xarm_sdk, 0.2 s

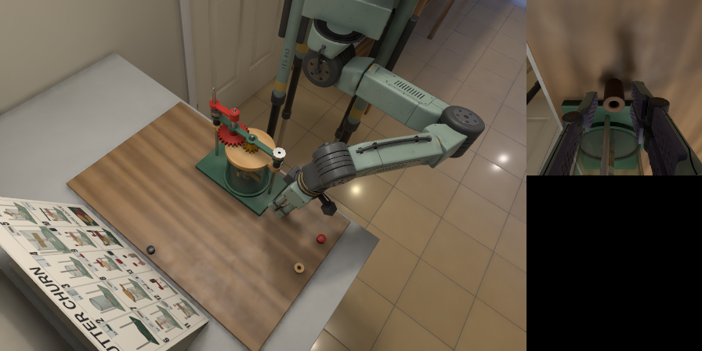R 592 27 54, -9 -28 -96, 96 -29 0, 39. Base. Camera 1025 50 807, -54 -11 -84, -36 93 11
arm.set_servo_cartesian([591.9, 26.7, 53.9, -180.0, 16.9, 73.0])
arm.set_gripper_position(276)
base.move(0.0, 0.0, 0.0)

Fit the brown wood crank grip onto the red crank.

arm.set_servo_cartesian([590.8, 23.5, 43.0, -180.2, 16.9, 73.0])
